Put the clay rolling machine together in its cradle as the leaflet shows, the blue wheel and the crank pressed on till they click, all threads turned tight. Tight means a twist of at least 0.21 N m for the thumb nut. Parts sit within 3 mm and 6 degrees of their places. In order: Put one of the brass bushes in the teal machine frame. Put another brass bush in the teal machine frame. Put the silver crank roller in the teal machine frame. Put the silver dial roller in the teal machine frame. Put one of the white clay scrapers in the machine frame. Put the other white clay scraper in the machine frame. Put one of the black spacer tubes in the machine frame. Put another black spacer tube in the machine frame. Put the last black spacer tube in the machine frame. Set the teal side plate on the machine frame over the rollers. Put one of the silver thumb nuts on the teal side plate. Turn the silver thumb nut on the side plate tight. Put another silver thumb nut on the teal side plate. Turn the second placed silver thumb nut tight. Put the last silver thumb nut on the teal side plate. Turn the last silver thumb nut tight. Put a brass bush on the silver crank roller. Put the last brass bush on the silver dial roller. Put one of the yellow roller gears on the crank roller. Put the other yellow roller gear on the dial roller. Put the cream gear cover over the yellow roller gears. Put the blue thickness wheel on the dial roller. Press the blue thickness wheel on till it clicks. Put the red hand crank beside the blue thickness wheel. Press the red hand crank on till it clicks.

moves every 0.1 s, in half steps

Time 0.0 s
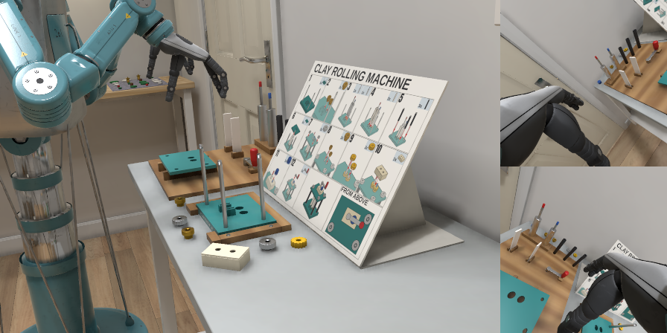C518 R466549541500600500599500512096t515488623i521606624m504606625e403535487 L438546637500600500401500488096t515512623i521394624m504394625e373555650

hold
L504500509e503498514
L512500525e508494538
L518500542e510490558
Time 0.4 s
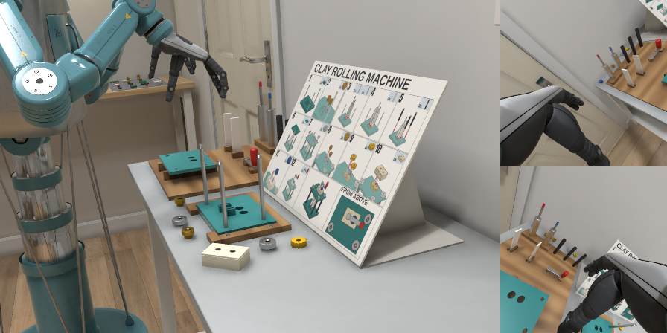C518 R466549541500600500599500512096t515488623i521606624m504606625e403535487 L439546640500600500401500488096t515512623i521394624m504394625e374554654

L523500553e508486565
L521500550e506488549
L517500538
L509500524
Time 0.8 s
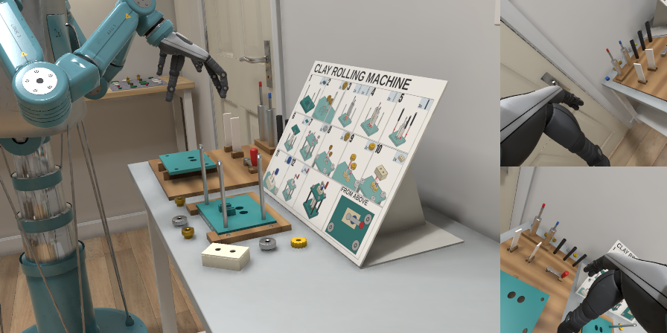C518 R466549541500600500599500512096t515488623i521606624m504606625e403535487 L444546650500600500401500488096t515512623i521394624m504394625e375552664

hold
L501500502
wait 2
B501497499
B502491496
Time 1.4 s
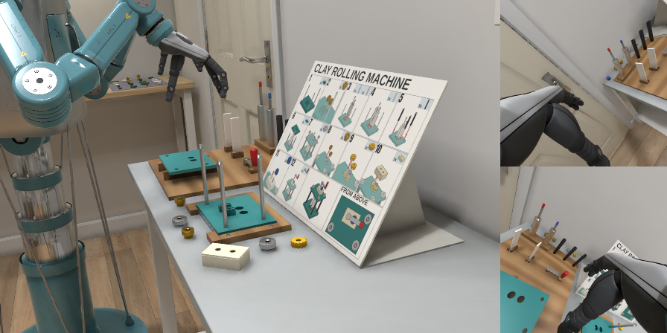C518 R466548541500600500599500512096t515488623i521606624m504606625e403535486 L444546651500600500401500489096t515512623i521394624m504394625e376552664

B504482492
B505473489
B507464486
B509456482
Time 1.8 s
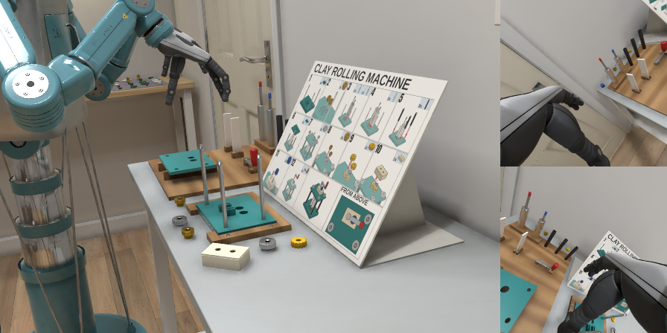C518 R468548526500600500600500508096t515488623i521606624m504606625e404535473 L450546637500600500400500492096t515512623i521394624m504394625e381552652

B510450479
B511445477
B511441476
B512437474
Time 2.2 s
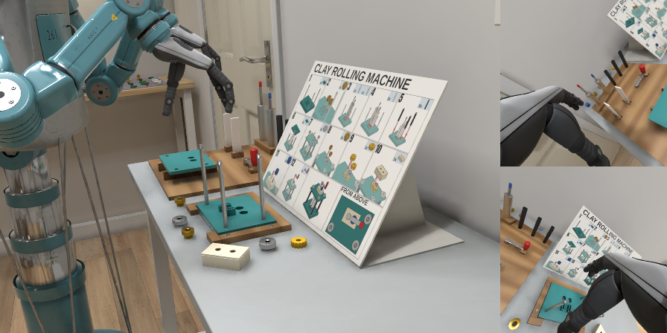C518 R470548498500600500600500502096t515488623i521606624m504606625e403535446 L459546610500600500400500498096t515512623i521394624m504394625e393552626

B512435473
B512434473
B512435473
B512437474
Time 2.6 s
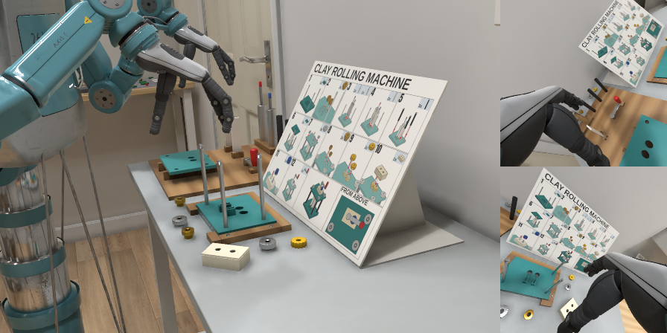C518 R471549455500600500600500493096t515488623i521606624m504606625e399535413 L470546567500600500400500507096t515512623i521394624m504394625e405552593

B512440475
B511445477
B510450479
B509456482
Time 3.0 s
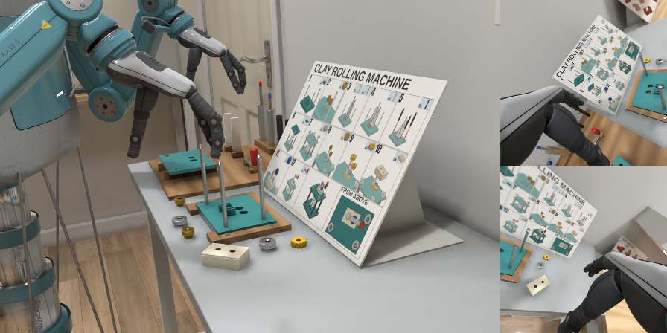C518 R469549421500600500599500485096t515488623i521606624m504606625e394535386 L476546533500600500401500515096t515512623i521394624m504394625e413552565

B507463485
B506471488
B504480491
B502489495
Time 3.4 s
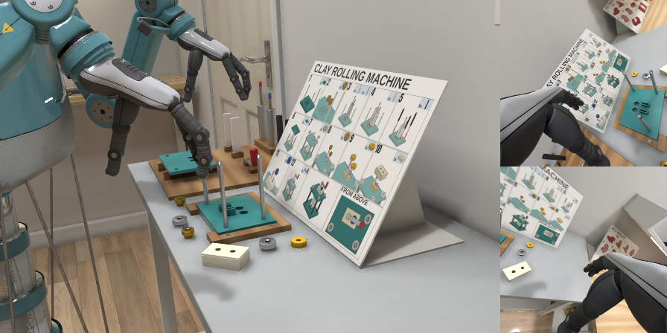C518 R466549403500600500598500482096t515488623i521606624m504606625e390535371 L478546515500600500402500519096t515512623i521394624m504394625e417552549

hold
hold
hold
hold
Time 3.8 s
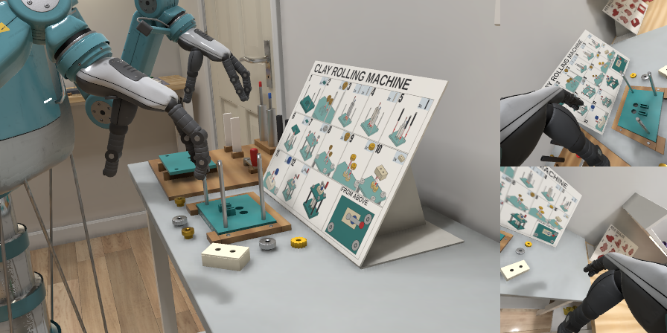C518 R466548403500600500598500481096t515488623i521606624m504606625e390535370 L478546515500600500402500519096t515512623i521394624m504394625e417552548

hold
hold
Li501500500
Lm501500500
Li502500500m502500500
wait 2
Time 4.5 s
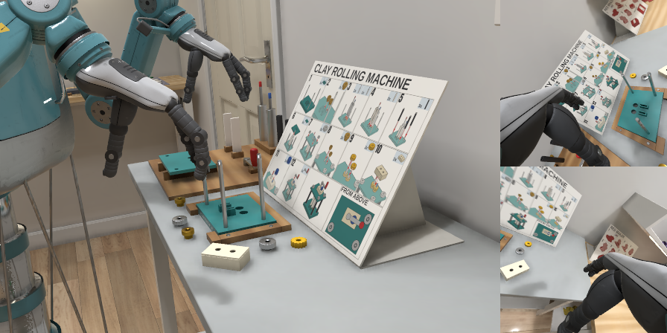C518 R466549403500600500598500481096t515488623i521606624m504606625e390535370 L478546514500600500402500519096t515512623i523394624m506394625e417552548

hold
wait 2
L498506488500506500500t500496501i500507501m500504500
L494512472500514500500t500491501i500513501m500510500
L489518459500522500500t500489501i501514501m500512500
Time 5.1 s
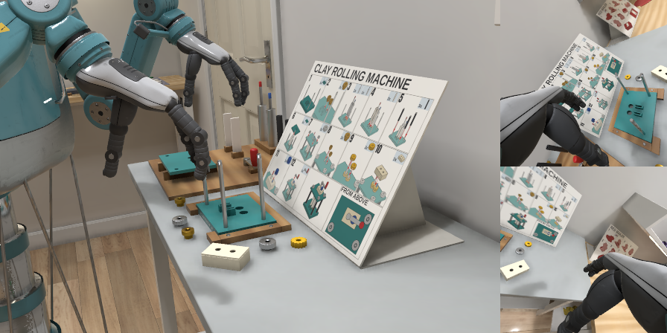C518 R466549403500600500598500481096t515488623i521606624m504606625e390535370 L478548511500600500403500526087t515505624i523405626m506401625e416552548

L487522449500528500500t500487500i501511500m500512500
L484526442500532500500t500488500i500511500m500512500
L484528436500534500500t500488500i500511500m500512500e498500505
L484530436500534500500t500487500i500511500m500512500e506496517
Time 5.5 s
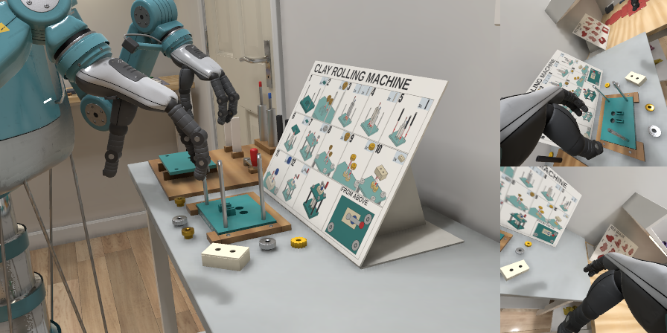C518 R466549403500600500598500481096t515488623i521606624m504606625e390535370 L474554497500600501412500548057t515490624i524419626m506416625e415552547

L484530436498536501500t500489500i500511500m500512500e505496509
L484528436498536501500t500490500i500505500m500510500
L484528436498534501500t500498500i500504500m500505500
L485528439500534500500t500497500m500503500
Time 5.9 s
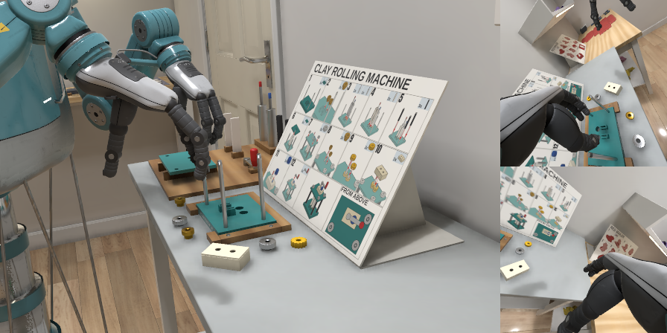C518 R466549403500600500598500481096t515488623i521606624m504606625e390535370 L471560484500600501428499569038t515481625i524428626m506427625e416552547

L485528446500536500500i500503500
L487528456498536501500t501487497i499507498m500507498
L490532463497532499500t500498500i500501500m500501500
L492548462497522499500i500498500
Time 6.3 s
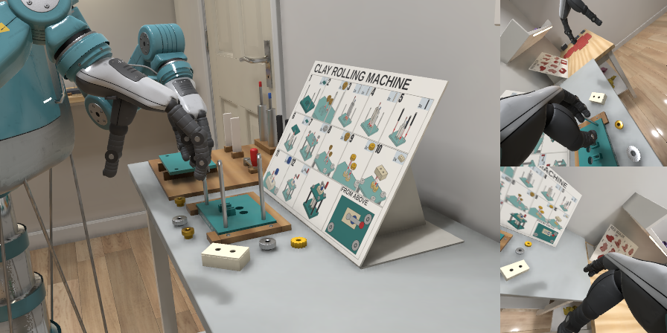C518 R466549403500600500598500481096t515488623i521606624m504606625e390535370 L468567474501600500447500585028t516475624i524431625m506431625e418552545

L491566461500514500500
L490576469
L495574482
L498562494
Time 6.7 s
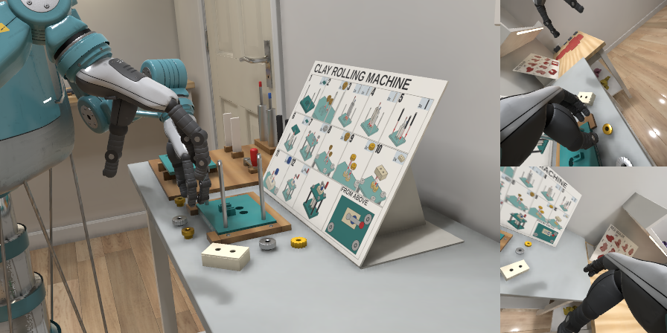C518 R466549403500600500598500481096t515488623i521606624m504606625e390535370 L467581468500600501451499587033t515477624i524429625m506429625e414553544

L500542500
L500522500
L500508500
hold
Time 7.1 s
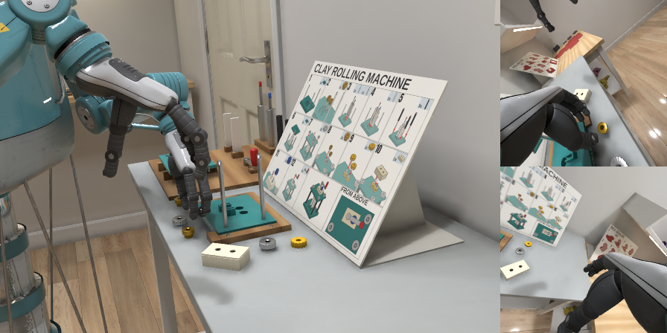C518 R466549403500600500598500481096t515488623i521606624m504606625e390535370 L467587468500600500451500587033t515477624i524429625m506429625e412553544

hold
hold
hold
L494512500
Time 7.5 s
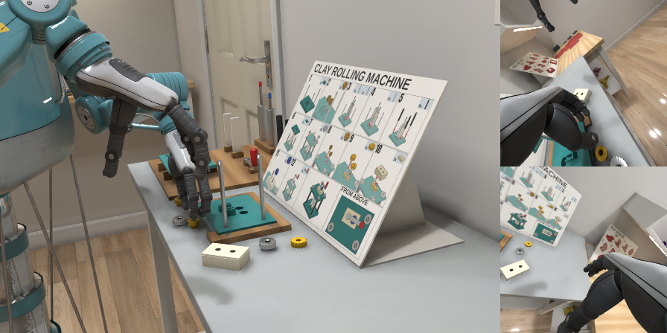C518 R466549403500600500598500481096t515488623i521606624m504606625e390535370 L467587468500600500451500587033t515477624i524429625m506429625e412553544

L489528498
L489534498
L493532498
L496530500
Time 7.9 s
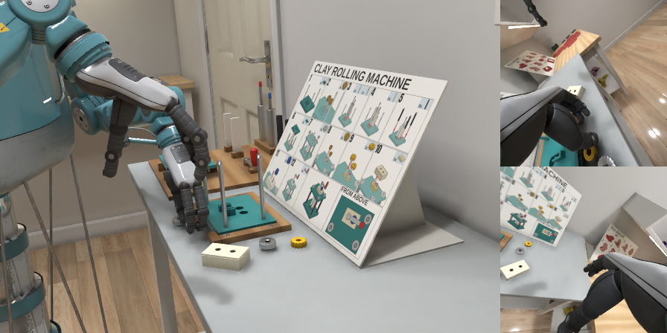C518 R466549403500600500598500481096t515488623i521606624m504606625e390535370 L465594468500600500451500587033t515477624i524429625m506429625e409554545

L498524501
L498514501
hold
hold
hold
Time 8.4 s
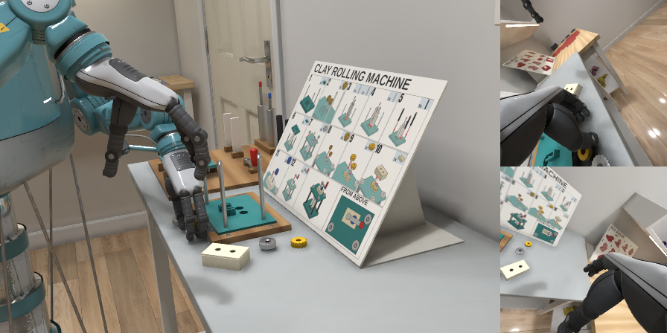C518 R466549403500600500598500481096t515488623i521606624m504606625e390535370 L464597468500600500451500587033t515477624i524429625m506429625e408554545

L502482499
L501464502
L500458506501506497500
L501462513502514493500
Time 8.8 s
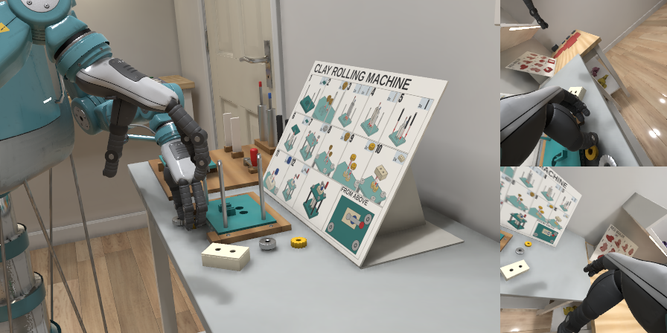C518 R466549403500600500598500481096t515488623i521606624m504606625e390535370 L464591469501600501452500588033t515477624i524429625m506429625e410554546

L503472518504520488500
L501482525505524485500
L499486526505528485500
L501488525506528483500
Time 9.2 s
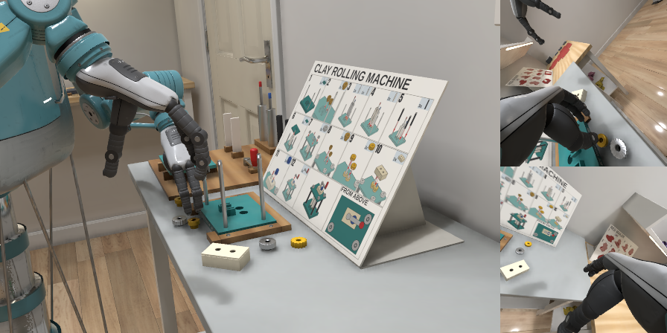C518 R466549403500600500598500481096t515488623i521606624m504606625e390535370 L465586474512599503468501595033t515477624i524429625m506429625e413552553

L502490521505524485500e508492527
L502494516504520488500
L501506513503514492500
L502514510
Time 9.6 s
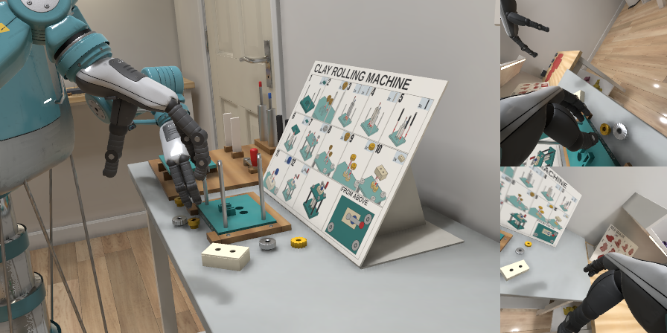C518 R466549403500600500598500481096t515488623i521606624m504606625e390536370 L466585477522598503483500599033t515477624i524429625m506429625e414550558

L500512506500502500500
hold
hold
hold
hold
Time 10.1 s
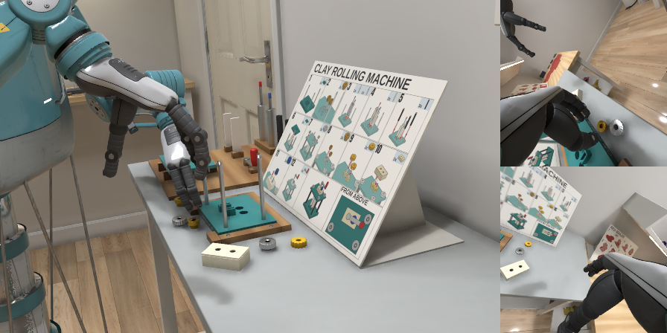C518 R466549403500600500598500481096t515488623i521606624m504606625e390536370 L466586478522598503484500599033t515477624i524429625m506429625e414550559

L497516499
L495532498
L495536498
L497534497
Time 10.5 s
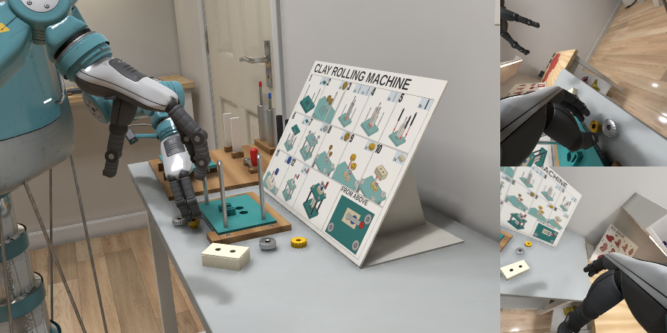C518 R466549403500600500598500481096t515488623i521606624m504606625e390536370 L465593478522598503484500599033t515477624i524429625m506429625e413550559

L502532499
L504526500
L503514501
hold
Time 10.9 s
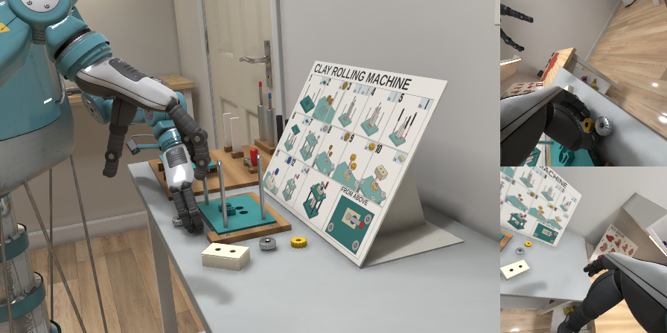C518 R466549403500600500598500481096t515488623i521606624m504606625e390536370 L465597478522598503484500599033t515477624i524429625m506429625e412551558

hold
L500502500502500499500
Lt500497500i500502500m500503500
Lt500495500i500504500m500505500
Lt500495500
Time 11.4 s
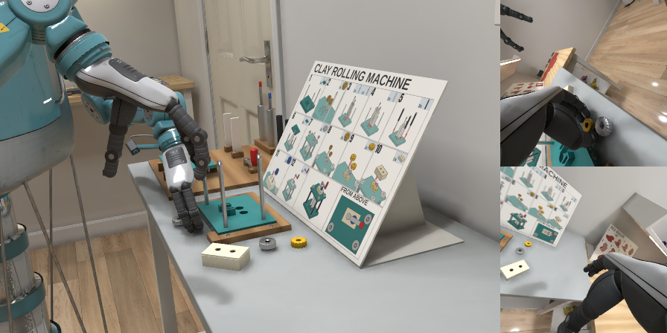C518 R466549403500600500598500481096t515488623i521606624m504606625e390536370 L465597478522597503484500599027t515474624i524431625m506433625e412551558

Lt500495500i500504500m501505500
Lt500496500i500504500m501505500
Lt500496500i500505500m500505500
Lt500496500i500505500m500505500
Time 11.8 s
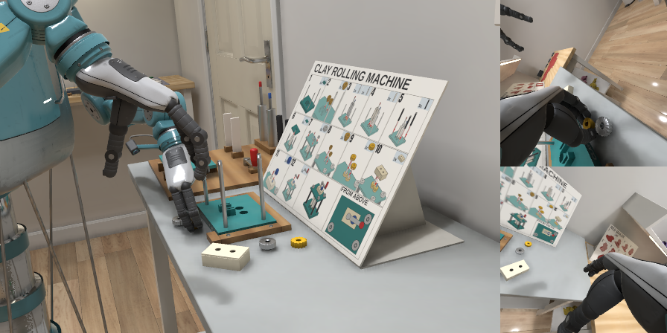C518 R466549403500600500598500481096t515488623i521606624m504606625e390536370 L465597478522597503484500599019t516470625i524434625m507437626e412551558

Lt500501500i500505500m500500499
Li500505500
Lt500497499i500501499m500502499
Lt500490498i500502499m500505499
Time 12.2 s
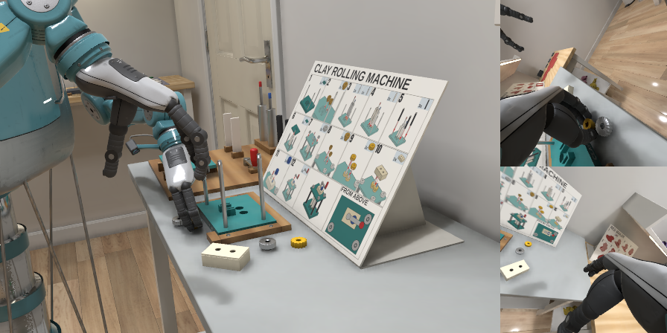C518 R466549403500600500598500481096t515488623i521606624m504606625e390536370 L465597478522597503484500599018t515471625i524437625m507438625e412551558

Lt501485496i499504498m499507498
L501498502t501483495i499507498m499508497
L501482502t501485495
L500460500t501488497i499506499m500507498
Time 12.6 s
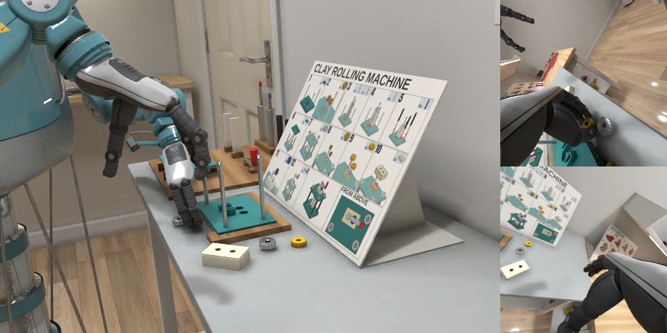C518 R466549403500600500598500481096t515488623i521606624m504606625e390536370 L465594478522597504484500599015t516468624i524437625m506439625e412551558

L499436498t500490498i499505499m500506498
L502420499
L510408503t500490497
L519408510
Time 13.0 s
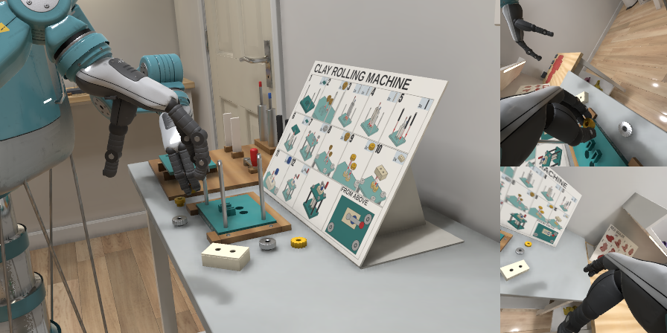C518 R466549403500600500598500481096t515488623i521606624m504606625e390536370 L467576478523597504484500599015t516469625i524437625m506439625e417549559

L540420521t501488496m500507497
L562438532t501487496i499506498e547476505
L576468541t501485496i499507498m499508497
L579502543
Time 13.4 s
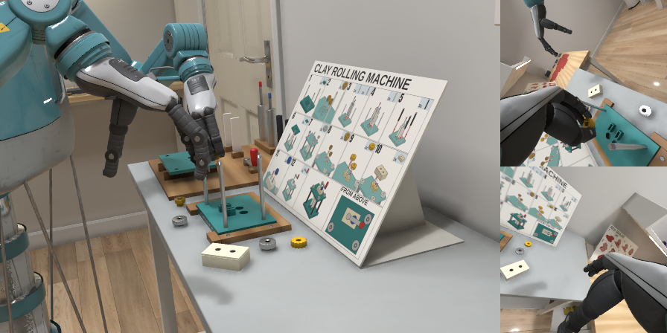C518 R466549403500600500598500481096t515488623i521606624m504606625e390535370 L480566486522597504484500599015t516468625i524437625m506439625e427544560

L559544531
L532576517
L511588506
L503582501
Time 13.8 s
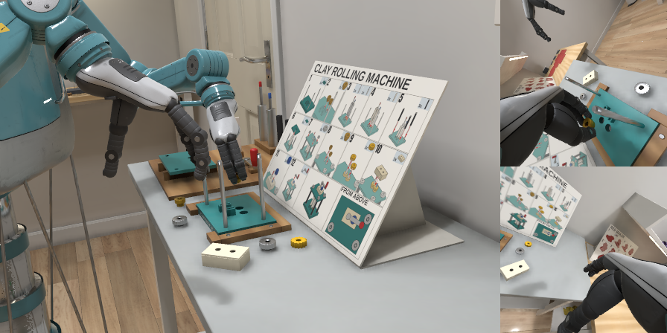C518 R466549403500600500598500481096t515488623i521606624m504606625e390536370 L487582489522598504484500599014t516468625i524437625m506439625e426544561

L500562500
L497542499
L498522501t500488496i499506498
Lt500490497i499505498m501506497
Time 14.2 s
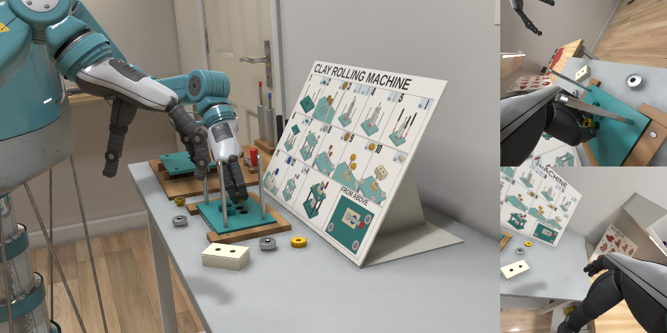C518 R466549403500600500598500481096t515488623i521606624m504606625e390535370 L487589489522597504484500599014t516468625i524437625m506439625e423545560

hold
L500500500i499504499
hold
hold
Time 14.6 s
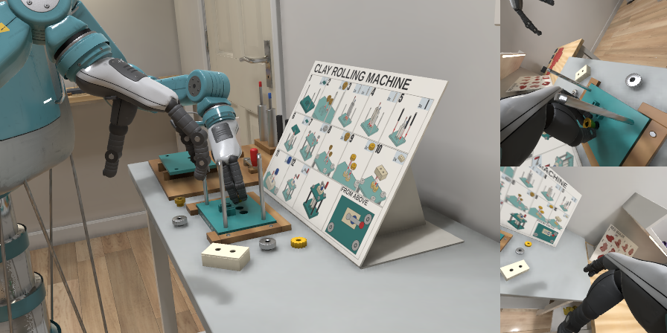C518 R466549403500600500598500481096t515488623i521606624m504606625e390535370 L487590489522597504484500599015t516469625i524437625m507439625e423546561

L500502500
L499506498
L499510498
L500510500
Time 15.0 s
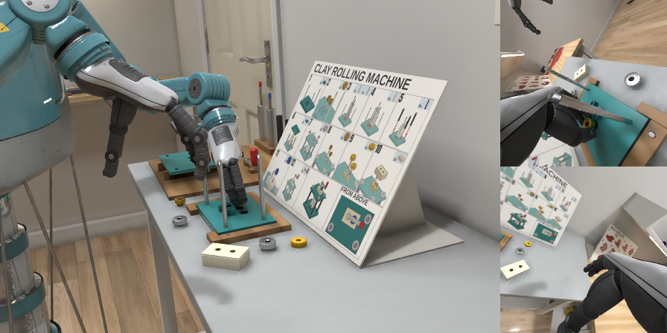C518 R466549403500600500598500481096t515488623i521606624m504606625e390535370 L486591489522597504484500599015t516469625i524437625m507439625e423546560

L498508501
L497506499
L500506500
L500506500
